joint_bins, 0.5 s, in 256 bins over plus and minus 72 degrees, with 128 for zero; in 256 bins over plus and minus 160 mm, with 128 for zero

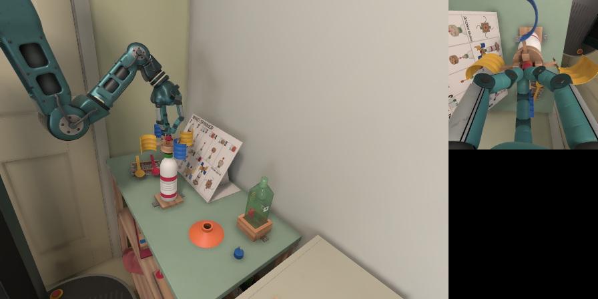R joints -30 5 129 -31 -97 -149, 412 113 307, 10 -3 -99, -96 27 -10, 2, tips 0 -9 153, 8 5 153, -8 5 153. Torso joints 835. Base. Camera 306 -601 587, 37 82 -43, 93 -36 11

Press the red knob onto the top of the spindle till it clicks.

128 126 125 128 132 130 0 128 132 126 123 126 125 132 126 125 128 128 128 128
